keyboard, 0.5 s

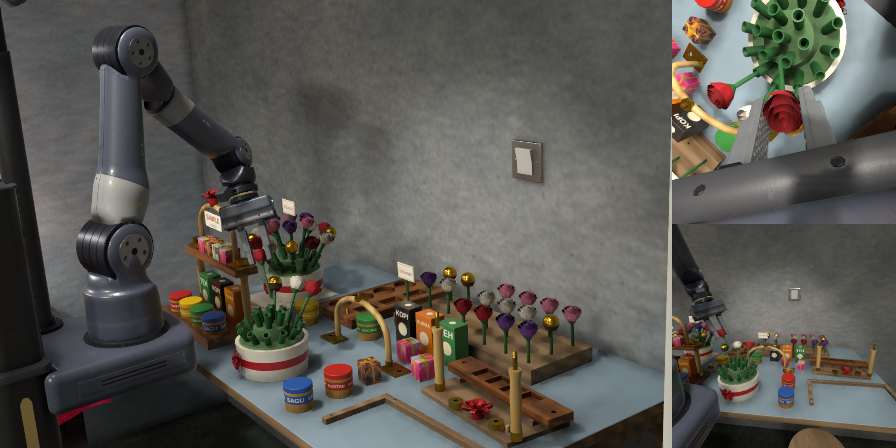R -195 514 1758, 21 92 -34, -97 23 0, 27. Base. Camera 1557, -2 25 97, 100 7 0

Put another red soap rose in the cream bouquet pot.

> a38 f34 w31 k1 q2 l2 x5
